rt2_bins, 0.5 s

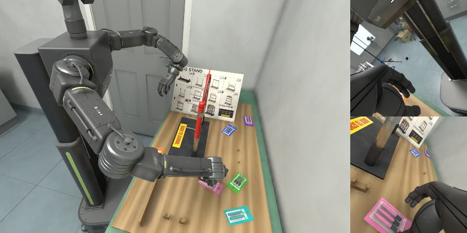R 570 -333 59, 0 0 -100, 65 76 0, 54, tips 13 6 104, 20 72 105, 6 73 105, -8 33 56, -17 33 50. L 381 112 212, -6 -6 -100, 73 68 -9, 21, tips 12 -23 105, 20 -57 106, 5 -57 105, -8 -34 55, -18 -33 50. Base. Camera 348 -750 706, 9 79 -60, 100 -9 4

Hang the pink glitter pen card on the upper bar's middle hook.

0 129 128 105 130 126 128 114 128 135 128 128 125 128 128 125 128 128 128 127 128 128 128 128 128 128 128 128 128 188 128 128 128 128 128 128 128 128 128 128 128 128 128 128 128 128 128 128
